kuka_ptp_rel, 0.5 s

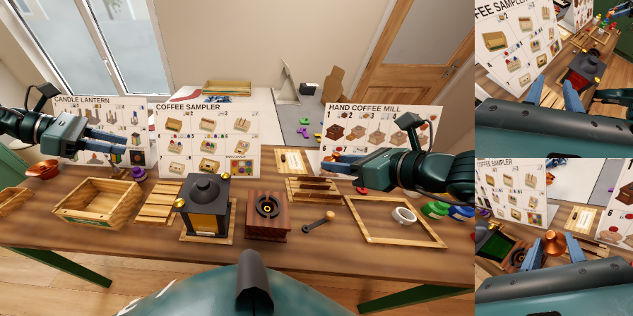R joints 62 88 -60 141 -117 40 33, 424 -214 234, 71 46 -53, 54 -84 1, 42. L joints 78 94 -73 108 -42 59 -59, 425 331 258, 39 -74 -55, -88 -47 0, 36. Torso joints 384. Base. Camera 114 6 500, 76 5 -65, 7 -100 0

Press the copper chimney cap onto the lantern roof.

R: PTP_REL {A1 4.94, A2 -25.91, A3 -4.03, A4 0.01, A5 -12.11, A6 16.35, A7 10.41}
R: GRIP(31.8)
L: PTP_REL {A1 0.06, A2 -0.01, A3 0.08, A4 0.01, A5 -0.04, A6 0.07, A7 0.14}
